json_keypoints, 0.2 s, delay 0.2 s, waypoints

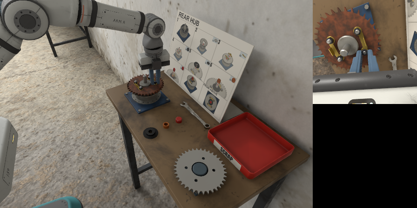R 739 107 98, -1 0 -100, 100 -9 -1, 12. Base. Camera 498 -594 605, 25 72 -65, 93 -36 -4
{"arm": {"points": [739.9, 106.5, 217.8, 723.1, 108.0, 97.9, 755.3, 105.2, 97.7]}, "base": [0.0, 0.0, 0.000]}

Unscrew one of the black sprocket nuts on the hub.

{"arm": {"points": [743.4, 108.4, 218.6, 732.2, 97.9, 98.7, 753.5, 117.9, 98.5]}}
